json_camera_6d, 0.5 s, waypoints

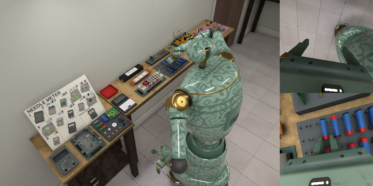R 235 -237 1833, -29 37 88, 71 -54 46, 22. L 173 519 1557, 7 70 71, 70 -54 46, 110. Base. Camera 1983, -7 -70 -71
{"right": {"position": [0.235, -0.237, 1.833], "rotation": [-0.648, -0.754, 0.106, 0.706, -0.542, 0.457], "gripper": 0.022}, "left": {"position": [0.173, 0.519, 1.557], "rotation": [-0.712, -0.464, 0.527, 0.699, -0.545, 0.464], "gripper": 0.110}, "base": [0.000, 0.000, 0.000]}

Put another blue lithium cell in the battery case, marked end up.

{"right": {"position": [0.235, -0.237, 1.834], "rotation": [-0.650, -0.752, 0.110, 0.706, -0.543, 0.455], "gripper": 0.012}, "left": {"position": [0.172, 0.519, 1.557], "rotation": [-0.707, -0.471, 0.528, 0.704, -0.542, 0.459], "gripper": 0.110}, "base": [0.000, 0.000, 0.000]}
